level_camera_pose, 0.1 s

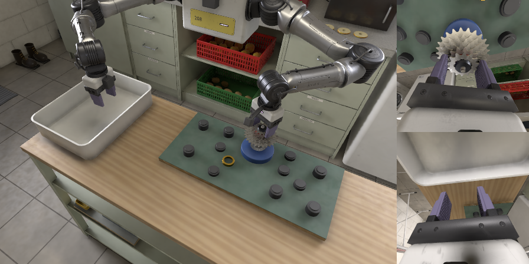R -330 622 769, 0 100 0, 45 0 89, 55. L 220 669 666, 0 100 0, -57 0 82, 58. Base. Camera 813, 0 72 69, 100 0 0
R417655442500600500545500589055 L555667417500600500443500582058 B500500500

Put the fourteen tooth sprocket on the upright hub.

R418655442 L555668417500600500443500582047
